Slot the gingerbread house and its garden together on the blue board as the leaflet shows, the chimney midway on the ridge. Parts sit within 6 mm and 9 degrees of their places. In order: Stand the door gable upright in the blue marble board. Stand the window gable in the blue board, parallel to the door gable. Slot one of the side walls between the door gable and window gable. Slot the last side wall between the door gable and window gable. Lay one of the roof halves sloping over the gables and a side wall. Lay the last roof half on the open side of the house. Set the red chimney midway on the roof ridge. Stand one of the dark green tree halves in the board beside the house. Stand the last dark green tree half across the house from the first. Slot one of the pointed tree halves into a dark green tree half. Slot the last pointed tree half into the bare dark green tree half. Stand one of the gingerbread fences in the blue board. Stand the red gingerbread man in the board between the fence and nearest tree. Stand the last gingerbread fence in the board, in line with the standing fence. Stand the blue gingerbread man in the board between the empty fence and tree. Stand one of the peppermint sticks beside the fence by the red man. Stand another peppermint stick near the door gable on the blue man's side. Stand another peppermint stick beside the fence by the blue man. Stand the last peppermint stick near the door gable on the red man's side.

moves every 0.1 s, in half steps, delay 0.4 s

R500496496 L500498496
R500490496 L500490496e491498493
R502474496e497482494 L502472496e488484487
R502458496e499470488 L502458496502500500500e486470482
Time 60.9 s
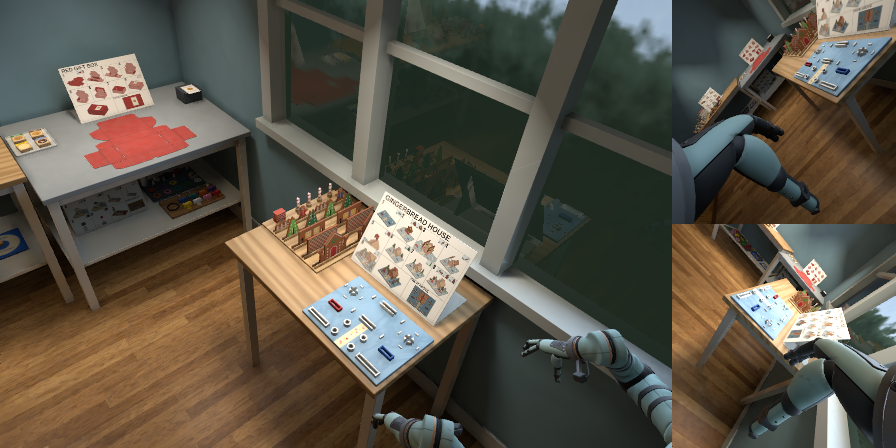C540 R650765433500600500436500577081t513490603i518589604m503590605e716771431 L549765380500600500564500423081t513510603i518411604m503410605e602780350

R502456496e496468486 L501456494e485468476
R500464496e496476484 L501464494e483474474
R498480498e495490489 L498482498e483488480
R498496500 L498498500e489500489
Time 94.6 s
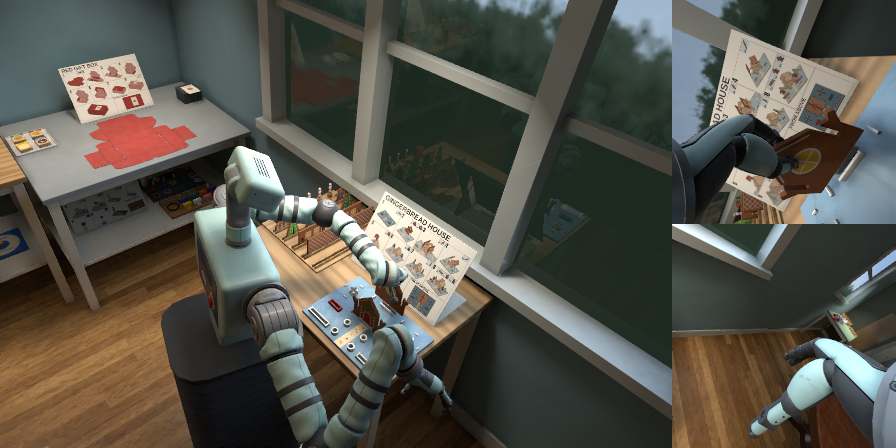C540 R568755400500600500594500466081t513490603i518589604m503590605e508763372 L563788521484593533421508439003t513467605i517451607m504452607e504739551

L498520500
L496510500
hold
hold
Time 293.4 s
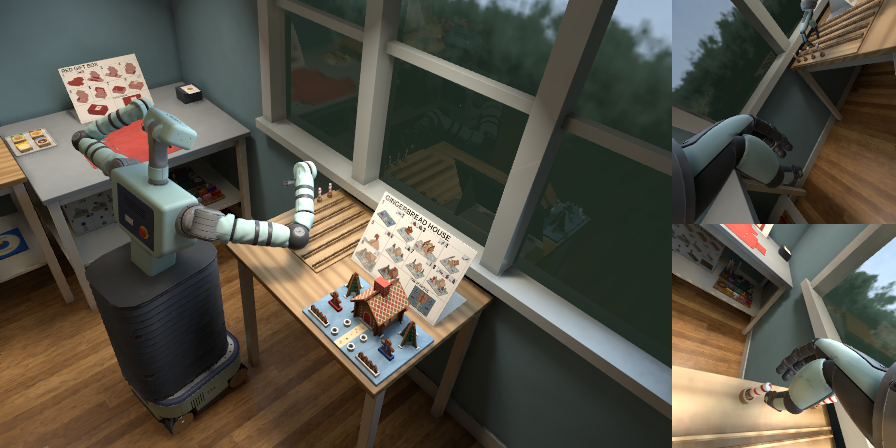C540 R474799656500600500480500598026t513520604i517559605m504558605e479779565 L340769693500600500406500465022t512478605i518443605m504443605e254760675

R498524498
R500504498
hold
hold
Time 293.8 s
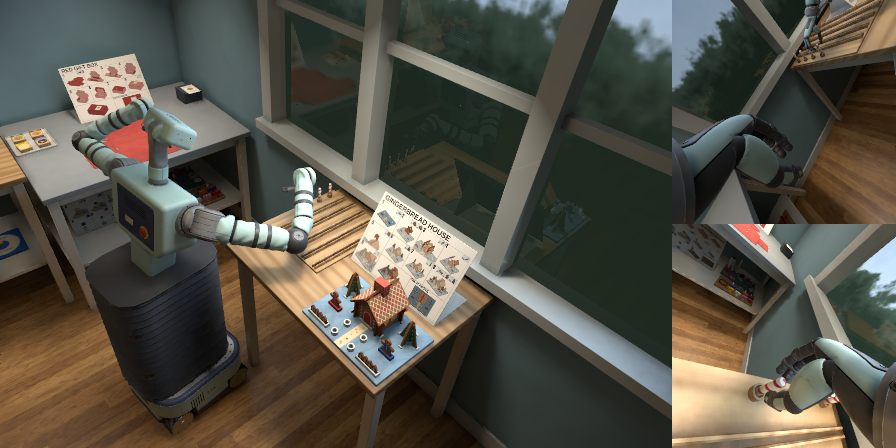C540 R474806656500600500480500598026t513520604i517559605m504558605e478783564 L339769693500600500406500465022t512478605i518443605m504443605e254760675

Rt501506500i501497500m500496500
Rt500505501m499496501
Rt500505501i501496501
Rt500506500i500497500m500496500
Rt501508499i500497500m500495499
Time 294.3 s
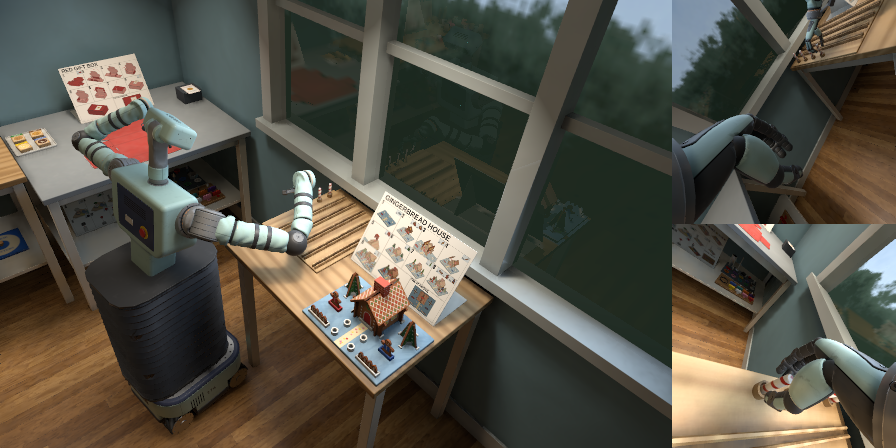C540 R474809656500600500480500598026t513520604i517559605m504558605e478785563 L339769693500600500406500465022t512478605i518443605m504443605e254760675

Rt501506499i500497500m500495499
Ri500497500m500496499
Ri500497500m500497500
Rt500502500i500497500m500497500
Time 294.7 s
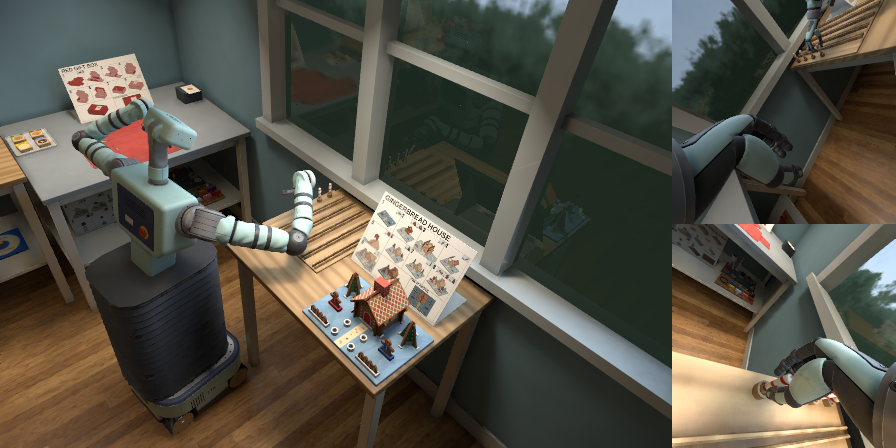C540 R474809656500600500480500598015t513527605i518555606m503553606e478785563 L339769693500600500406500465022t512478605i518443605m504443605e254760675

Rt499503500i500496500m501496500
Rt499505500m501496499
Rt499506499i499496500m501496498
R500496498t499507498i499495499
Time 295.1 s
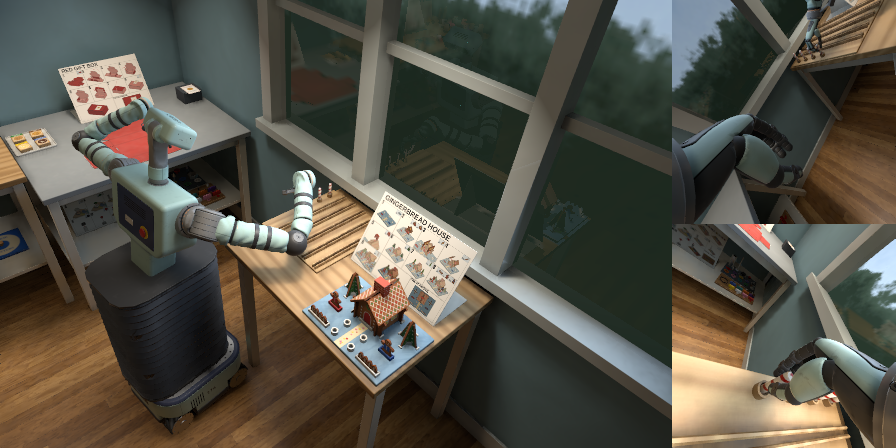C540 R474809656500600500480500598007t514531604i518552606m503549606e478785563 L340769693500600500406500465022t512478605i518443605m504443605e254760675

R500486498t498505498i498493498m500498498
R500472498t497503498i499495498m499499498
R500462498
R500462498
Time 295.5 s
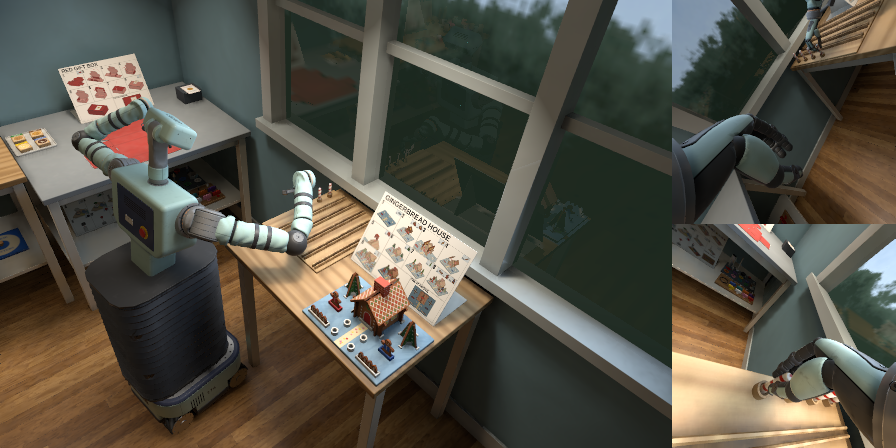C540 R474809656500600500480500598005t514531605i518550606m504548606e478785563 L339769693500600500406500465022t512478605i518443605m504443605e254760675

R498476498t500503499m500500501
Rt501506499m501499501
Rt502508499m501498501
Rt503509498m501497500
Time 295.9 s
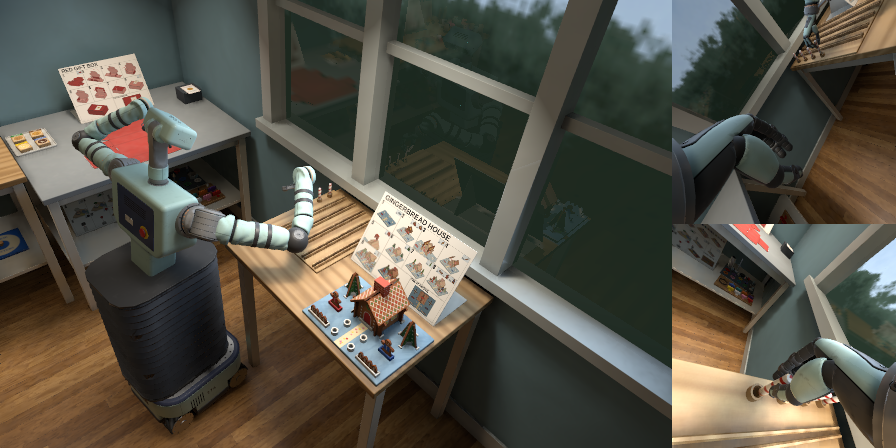C540 R474804656500600500480500598006t511530605i517548606m503548605e478782564 L340769693500600500406500465022t512478605i518443605m504443605e254760675

R501494494t503511497m501496499
R502478484t503510497m501495498
R507462471
R514458448500502500500
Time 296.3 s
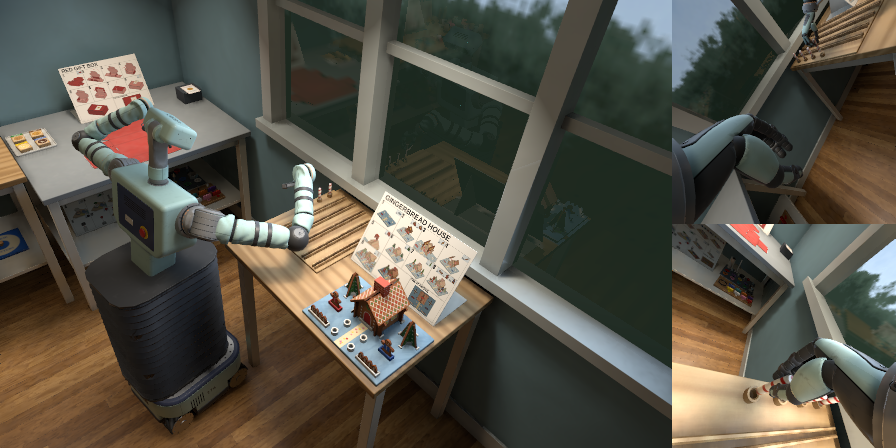C540 R474802656500600500480500598006t511530605i517548606m503549606e479780564 L339769693500600500406500465022t512478605i518443605m504443605e254760675

R519460425500506500500e508480435
R523464409500508502500
R524468402500508502500
R524472400500508500500
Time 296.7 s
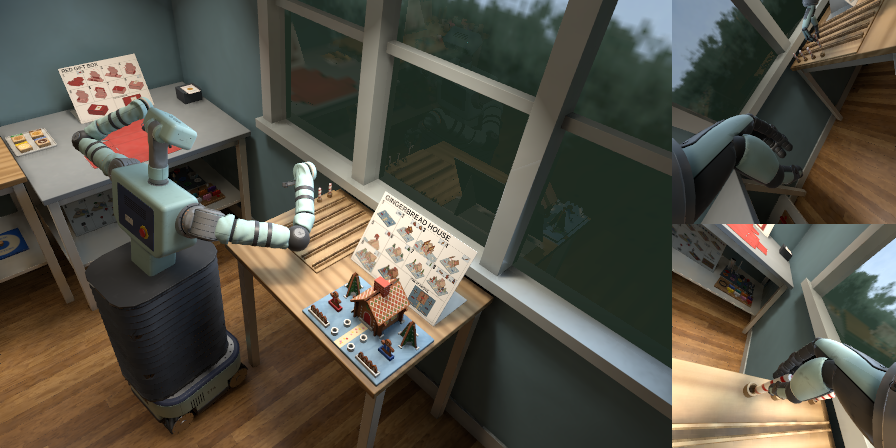C540 R475797652501600500480500598005t513531605i517549606m505548606e480778562 L339769693500600500406500465022t512478605i518443605m504443605e254760675

R526476400498510500500
R526478398498510500500
R526480398498510500500e466458403
R526482398498512502500e459466408
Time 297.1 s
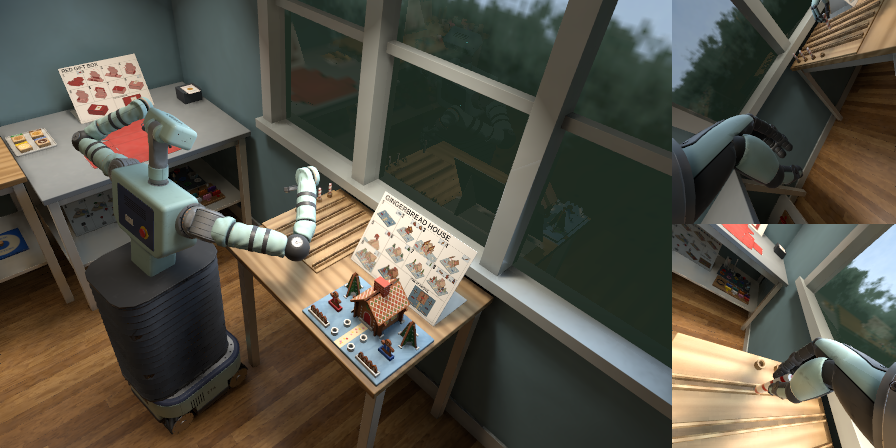C540 R480790632500600501486499599005t513531605i517549606m505548606e481772544 L340769693500600500406500465022t512478605i518443605m504443605e254760675

R526484400498512502500e458484422
R524484398498510500500e460516432
R526486398498510500500e461538440
R528488398498512500500
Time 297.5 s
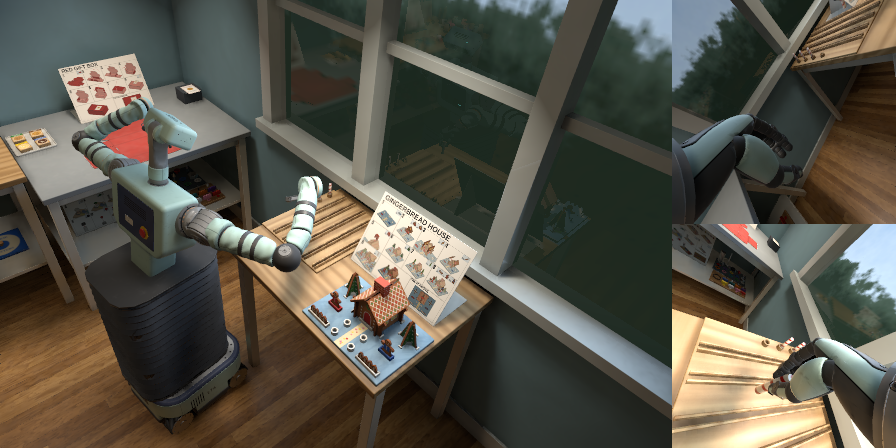C540 R486786611500600501494499600005t513531605i517549606m505548606e475763521 L340769693500600500406500465022t512478605i518443605m504443605e254760675

R528488396498514500500
R526490396498512500500
R526492396498512500500
R526492396498512500500
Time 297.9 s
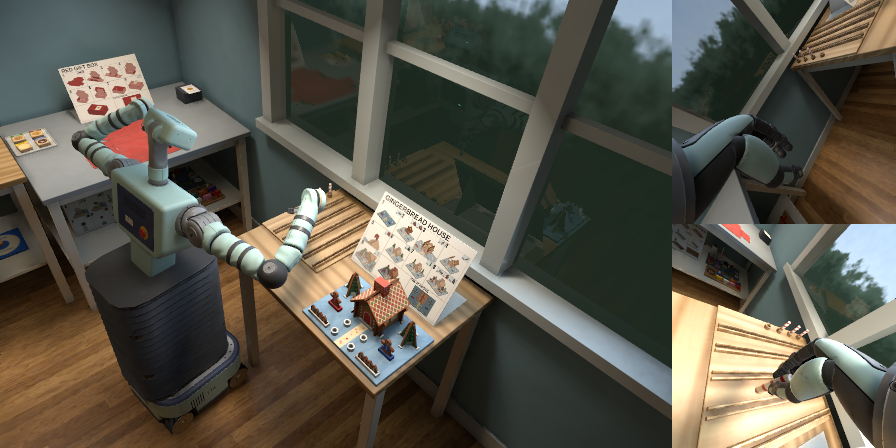C540 R491783589500600501502499600005t513531605i517549606m505548606e466766506 L340769693500600500406500465022t512478605i518443605m504443605e254760675

R526494396498512500500
R526496396498512500500
R528498396498512500500
R528500396498512500500
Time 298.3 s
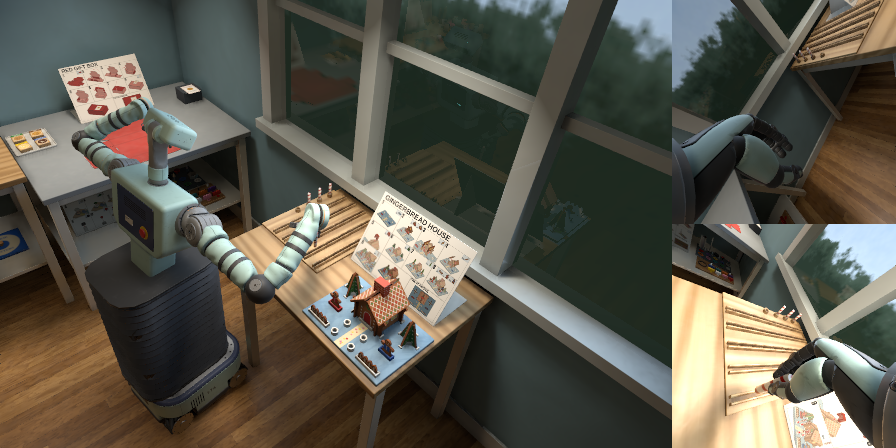C540 R497781567500600501511499599005t513531605i517549606m505548606e457773497 L340769693500600500406500465022t512478605i518443605m504443605e254760675

R526502396498512500500
R526506396498512498500e482506488
R526508396498510498500e489506493
R526512396498510500500
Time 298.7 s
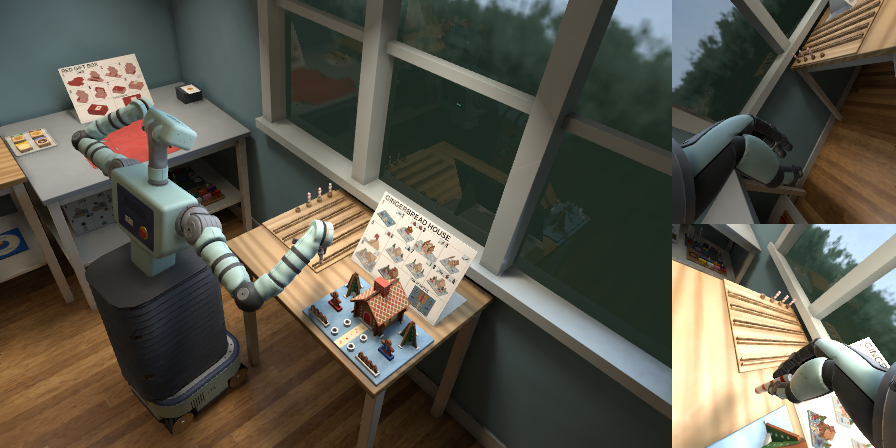C540 R502781548500600501519499598005t513531605i517549606m505548606e450776491 L340769693500600500406500465022t512478605i518443605m504443605e254760675

R524518398498510500500
R524524400498508500500
R523532405498506500500
R518544417
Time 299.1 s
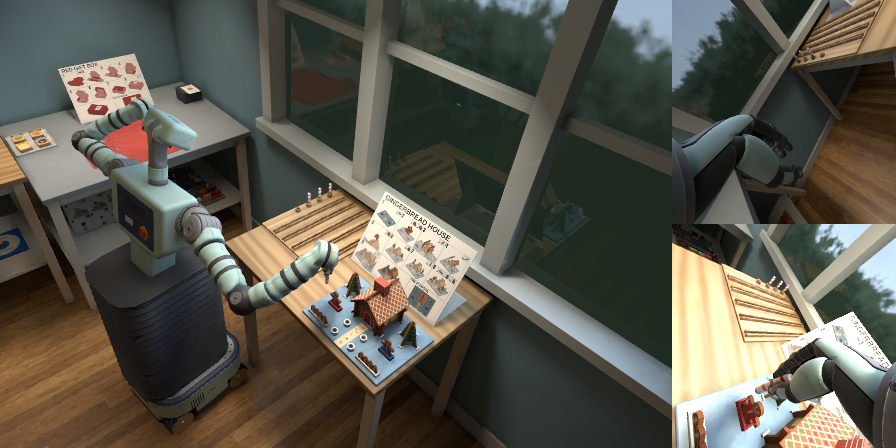C540 R509782523500600501527499596005t513531605i517549606m505548606e446777488 L340769693500600500406500465022t512478605i518443605m504443605e254760675

R514554436
R507554461e508528513
R502546482e503532512
R499526494
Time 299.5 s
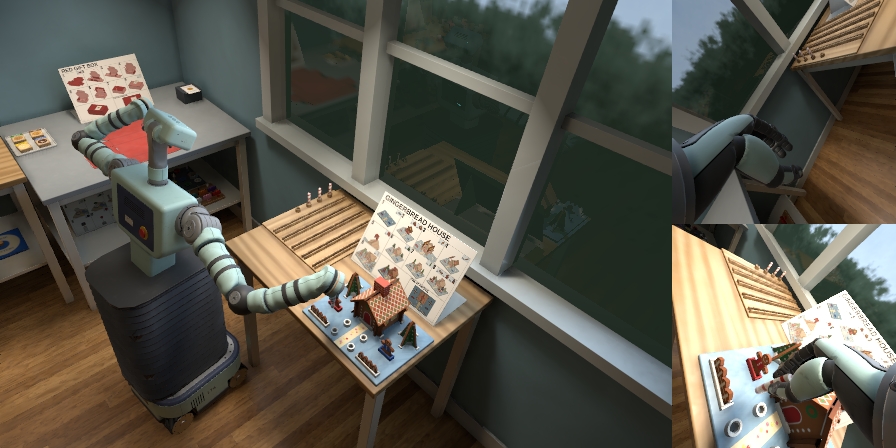C540 R514789502500600501532499595005t513531605i517549606m505548606e445776487 L340769693500600500406500465022t512478605i518443605m504443605e254760675

hold
R496498498
hold
hold
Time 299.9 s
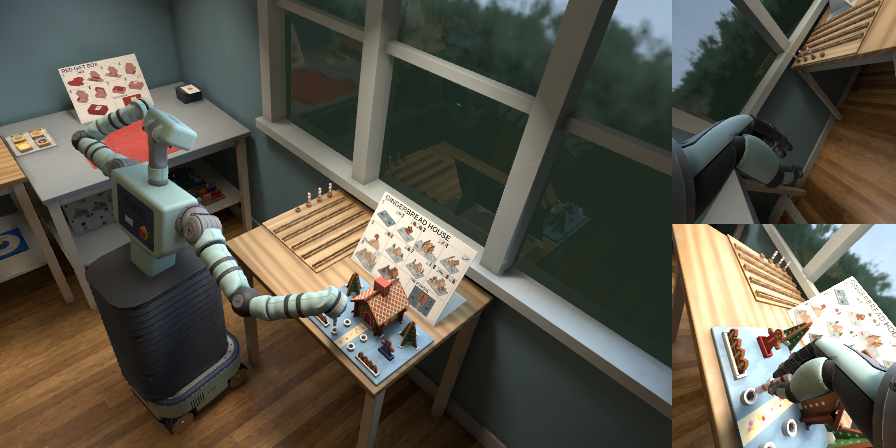C540 R516800495499600501532500595005t513531605i517549606m505548606e447780490 L340769693499600500406499465022t512478605i518443605m504443605e254760675

hold
hold
hold
R496496500
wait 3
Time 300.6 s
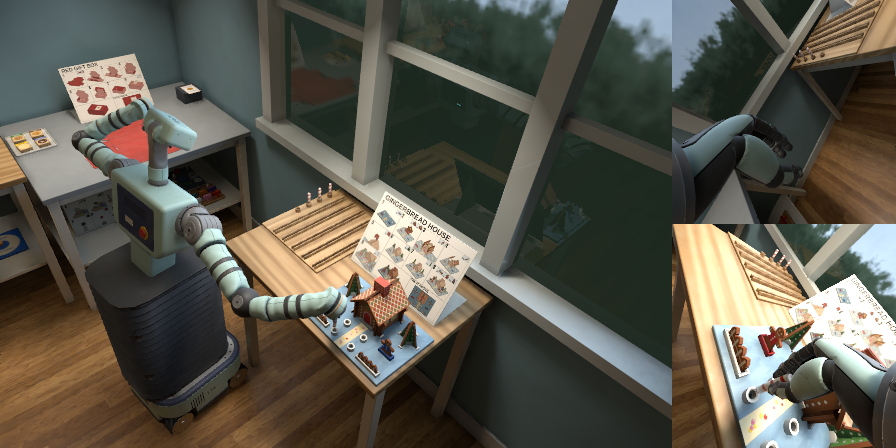C540 R516800495500600500532500595005t513531605i517549606m505548606e447781490 L340769693500600500406500465022t512478605i518443605m504443605e254760675

R500504498499502494500
R500510496501502492500
R498510498501500494500
R498510498500500496500
R498514500
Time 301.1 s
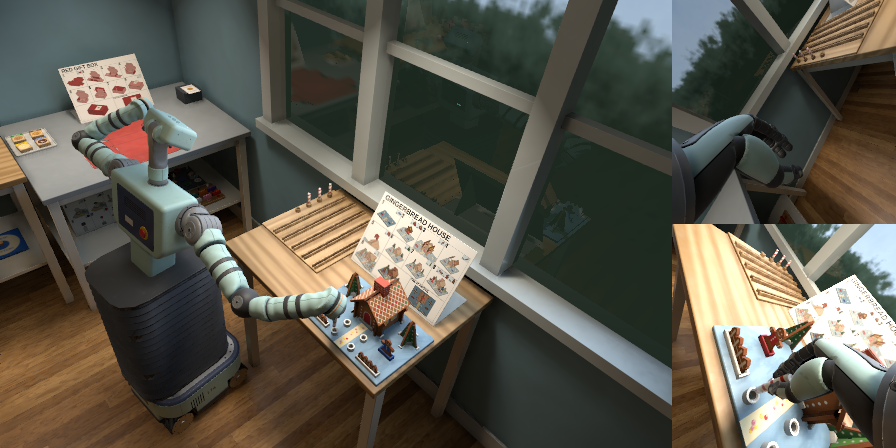C540 R516800495500600500532500595005t513531605i517549606m505548606e446781490 L340769693500600500406500465022t512478605i518443605m504443605e254760675

R498520500
R498522500
R498520498
R498510498
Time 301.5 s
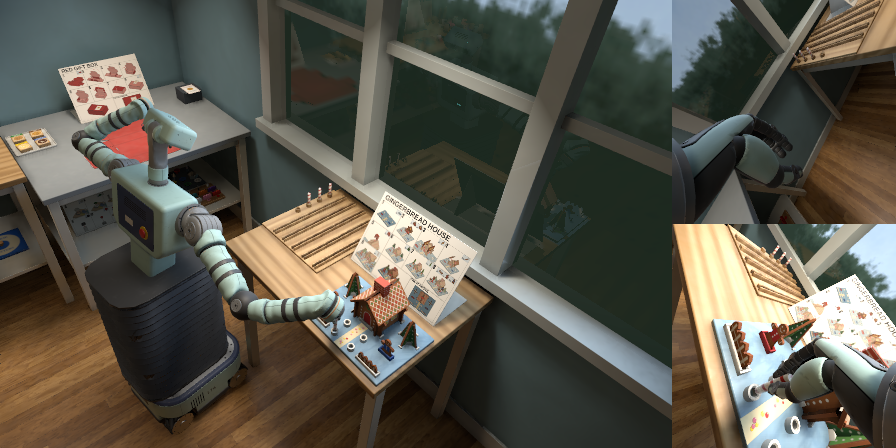C540 R516803495504600500533498594005t513531605i517549606m505548606e445786490 L340769693500600500406500465022t512478605i518443605m504443605e254760675

hold
hold
hold
Rt499501499i500497499m499500499
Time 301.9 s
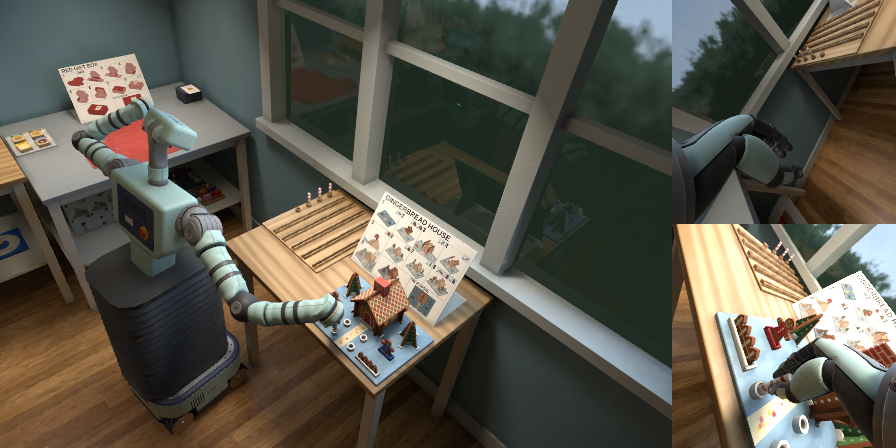C540 R516808495504600500533498594005t513531605i517549606m505548606e445789492 L340769693500600500406500465022t512478605i518443605m504443605e254760675

Rt499500500i500499500m499500500
Rt500499500i500501500m500501500
R498494498i500502500m501501500
R498474500t501499500i500503500m501502500
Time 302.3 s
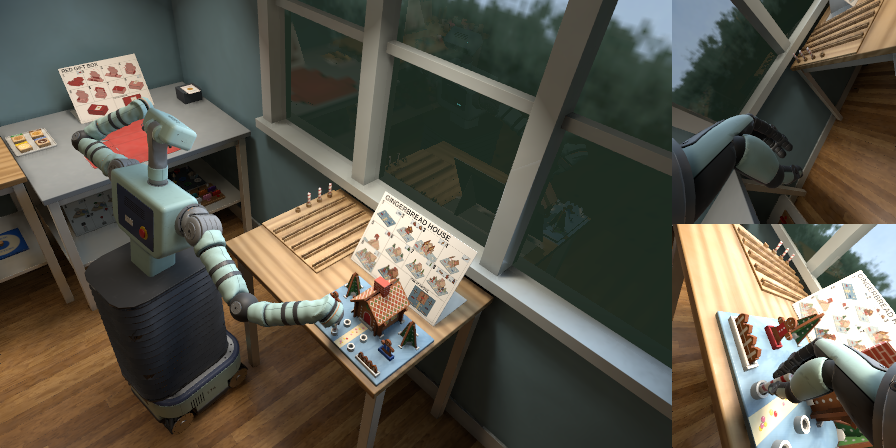C540 R516808495504600500533498594005t513531605i517549606m505548606e445789492 L340769693500600500406500465022t512478605i518443605m504443605e254760675

R497450504t500498500i500503500m501503500
R493440523500502500500t500494500i500505500m500505500
R494444547t500491499i500508499m500509499e500488496
R493462575502504500500i500506499m499507499e500506502
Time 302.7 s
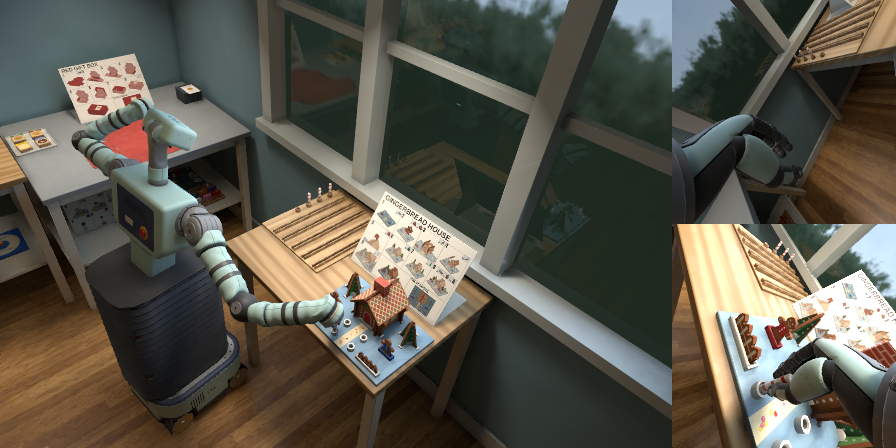C540 R516809495504600500533498594008t513529605i517550606m504549606e445789492 L340769693500600500406500465022t512478605i518443605m504443605e254760675

R493478595502506500500t500495499e501518508
R494488601500506502500t499498500i500501500e503520512
R494490603502508502500e510514513
R492492604502508500500e512514515
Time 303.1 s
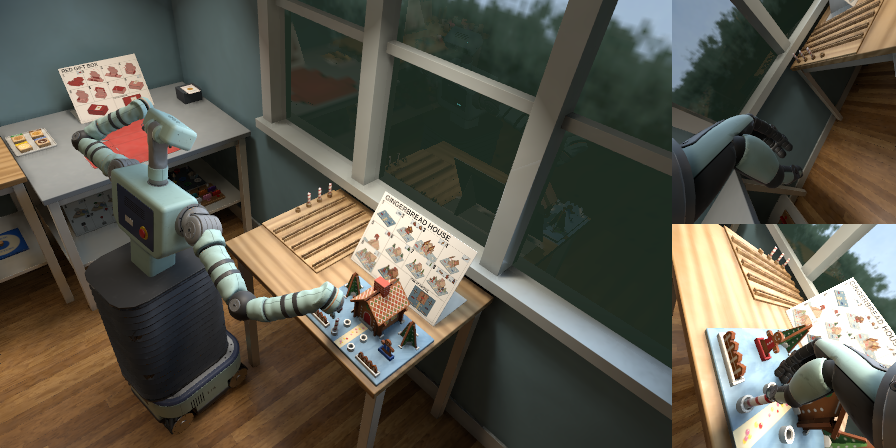C540 R516798500504600500534499594018t513524605i517555606m505554606e445784490 L340769693500600500406500465022t512478605i518443605m504443605e254760675

R492492604502508500500e519512520
R492492604502508500500e523508521
R493492606502508500500e527502523
R493494606502508502500e529498525
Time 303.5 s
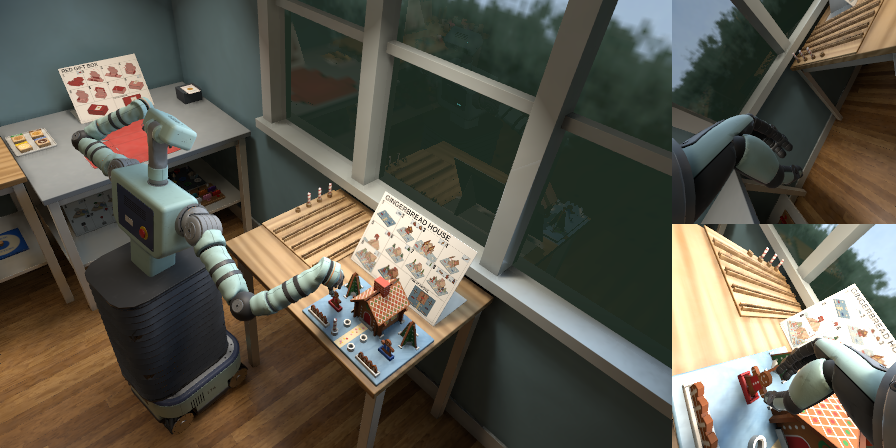C540 R515795522504600499539499592027t513520605i518559605m504559605e445788491 L340769693499600500406499465022t512478605i518443605m504443605e254760675

R494494603504508502500
R494494603502508500500
R494496603502508500500
R494496603502508500500e541482539
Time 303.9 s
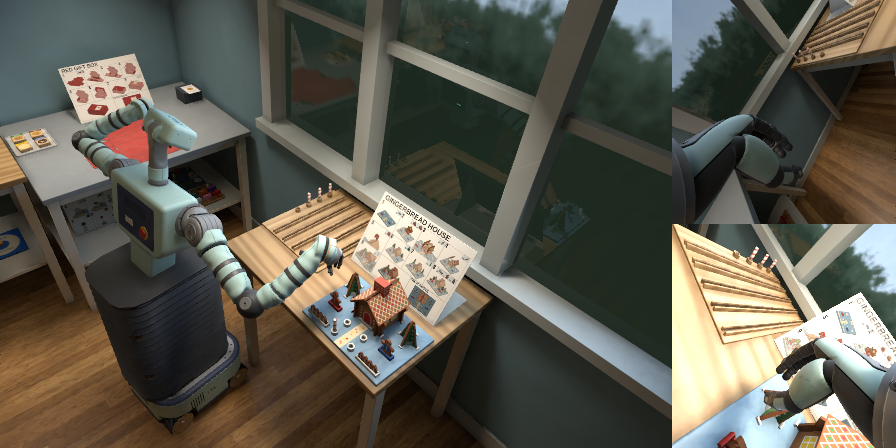C540 R514794545504600498544500590027t512520605i518559605m504559605e450789496 L340769693499600500406499465022t512478605i518443605m504443605e254760675

R494494603502510500500e544480545
R493494606502510500500e544474549
R493496606502508500500e545472555
R494496603504508500500e544476563
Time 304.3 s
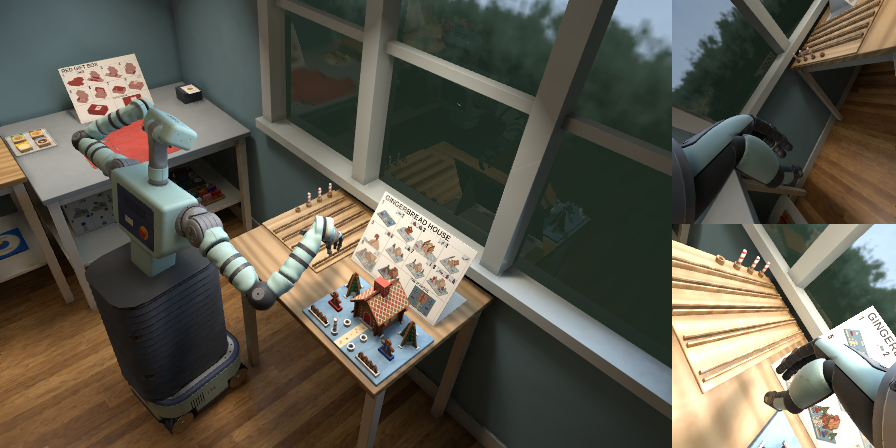C540 R513793568502600499550500587027t512520605i518559605m504559605e458785502 L340769693499600500406500465022t512478605i518443605m504443605e254760675

R494496603504510500500e543484573
R494496603502510500500e540494584
R494496603502510500500e534506595
R495496605502508500500
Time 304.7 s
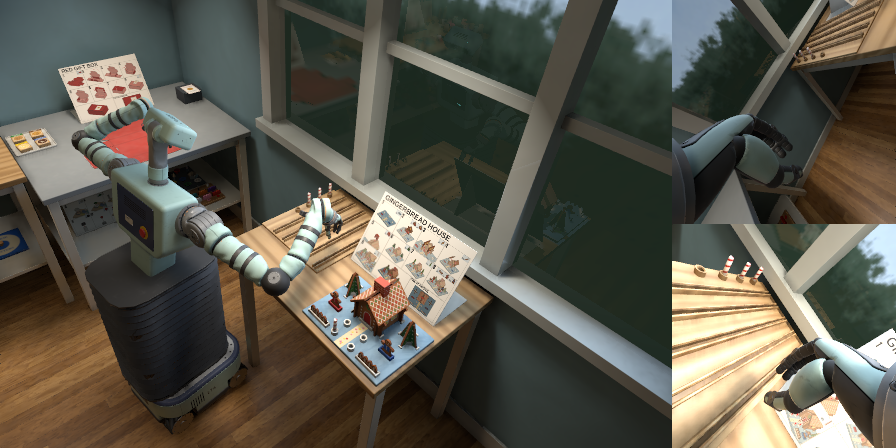C540 R512793591502600498556500583027t512520605i518559605m504559605e468778512 L340769693499600500406500465022t512478605i518443605m504443605e254759675

R495496605502508500500
R494498603502508500500
R495498605504508500500
R495498605502508500500
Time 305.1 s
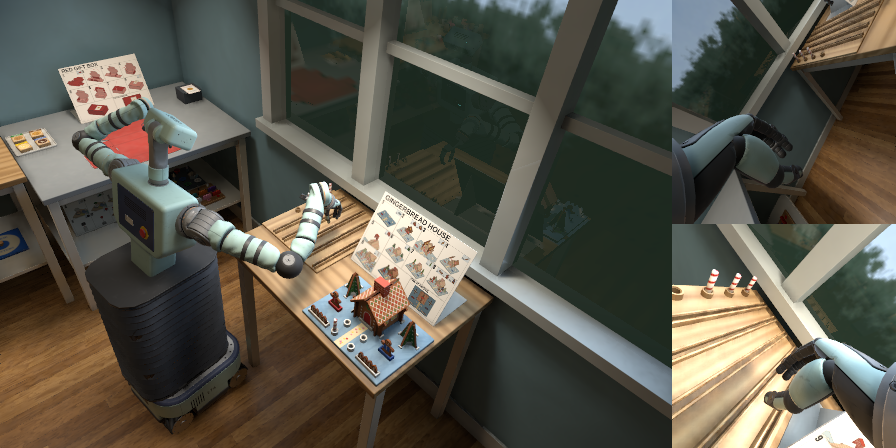C540 R511793614501600499562500579027t512520605i518559605m504559605e477776530 L340769693499600500406499465022t512478605i518443605m504443605e254760675

R494498603502508498500
R494500603502508498500
R494500603502508500500
R494500603502508500500
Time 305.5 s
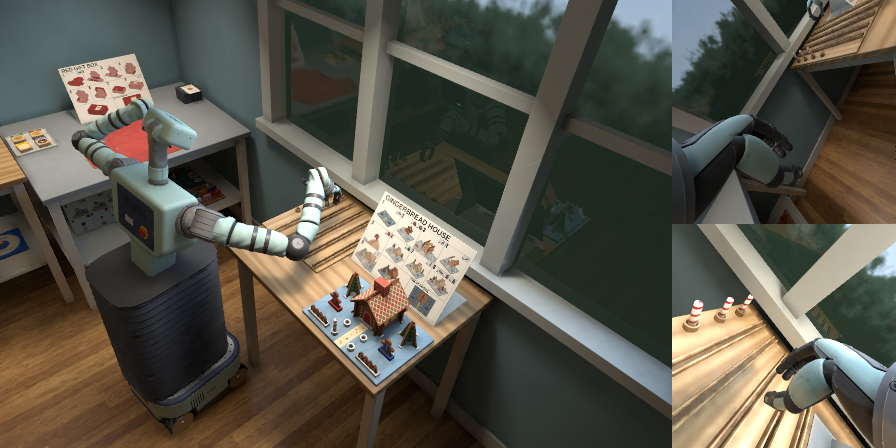C540 R510793637500600499566500575027t512520605i518559605m504559605e480778553 L340769693499600500406500465022t512478605i518443605m504443605e254760675

R494502603502508498500
R493506595502506498500
R494508585502504498500
R497516561502504498500
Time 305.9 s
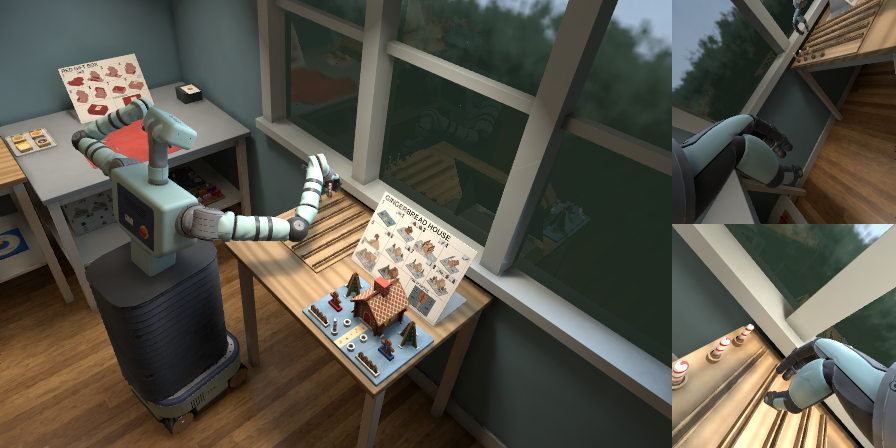C540 R509794657500600499570500571027t512520605i518559605m504559605e477777576 L340769693500600500406500465022t512478605i518443605m504443605e254760675

R498520534
R499514512
R500504500
hold
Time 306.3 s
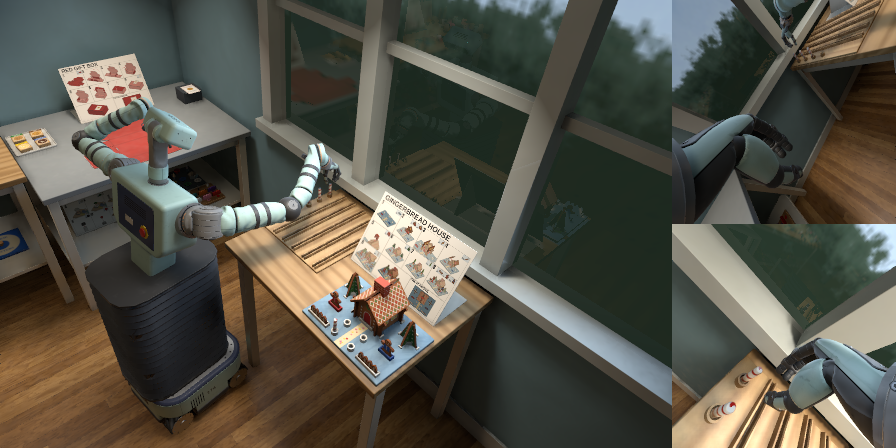C540 R508796681499600500574500567027t512520605i517559605m504559605e468771597 L339770693500600500406500465022t512478605i518443605m504443605e254760675

hold
hold
hold
hold
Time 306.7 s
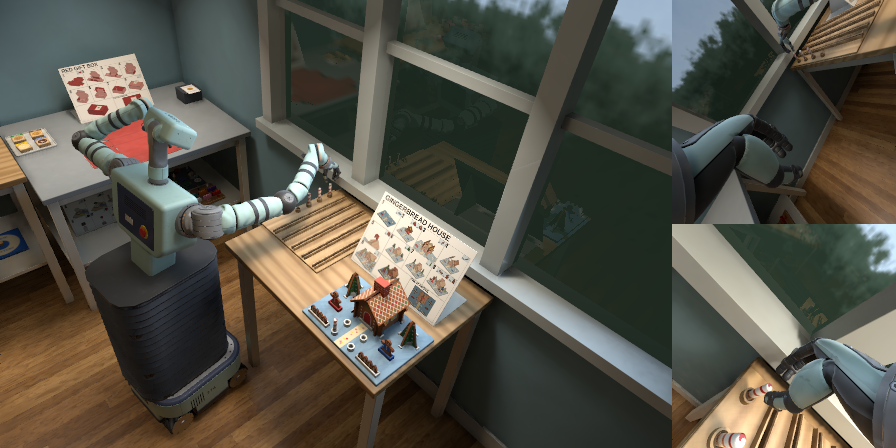C540 R508799686500600500575500566027t512520605i518559605m504559605e465770602 L339769693500600500406500465022t512478605i518443605m504443605e254760675

hold
R501496494
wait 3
R498520496
R496540497
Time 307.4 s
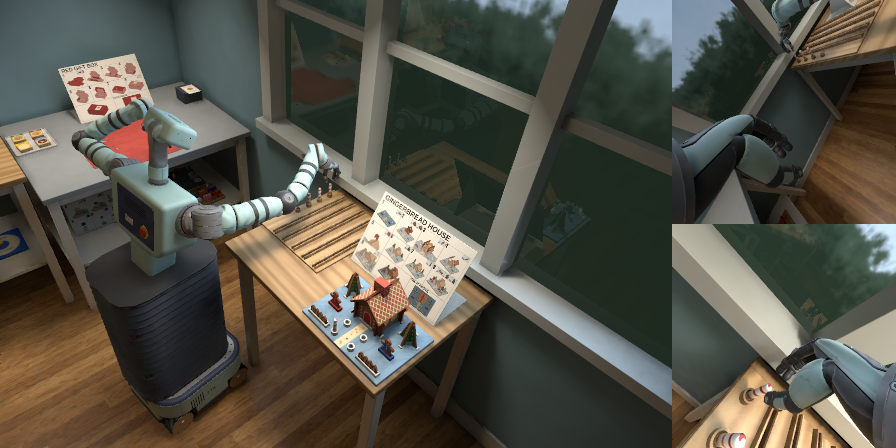C540 R508799686501600500575499566027t512520605i517559605m504559605e465770602 L339770693500600500406500465022t512478605i518443605m504443605e254760675

R498546498498502500500
R498538498
R498522496
hold
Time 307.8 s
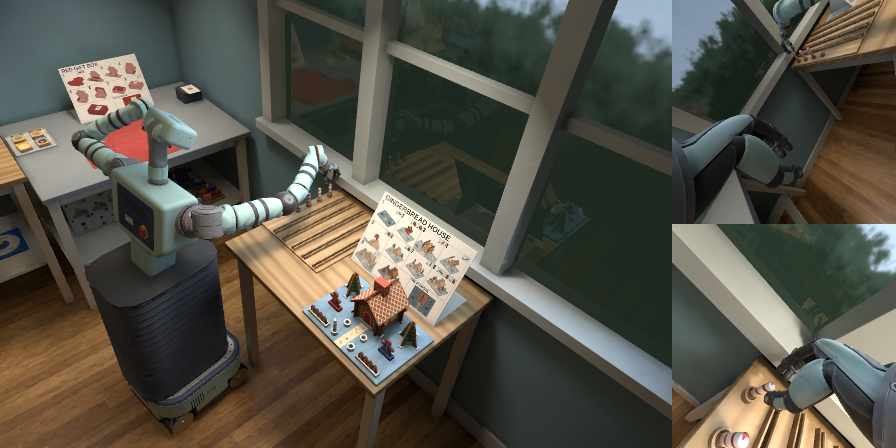C540 R508802686500600500575499566027t512520605i518559605m504559605e465771601 L339770693500600500406500465022t512478605i518443605m504443605e254760675

hold
hold
Rt501507500i500497501m499496501
Rt500506501i501496501
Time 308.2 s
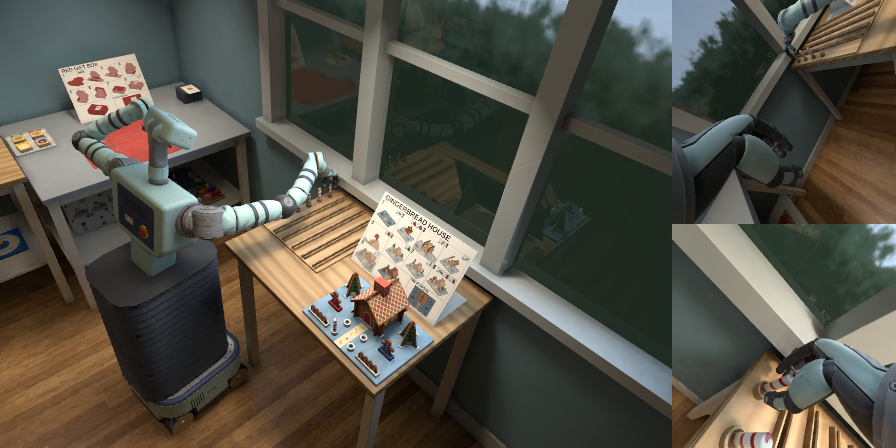C540 R507809686500600499575500566027t512520605i518559605m504559605e464774601 L339770693500600500406500465022t512478605i518443605m504443605e254760675

Rt500506501
Rt501507499i500496500m500496500
Rt501507499i500496500m500496500
Ri500496500m500495500
Ri500495499m500495499
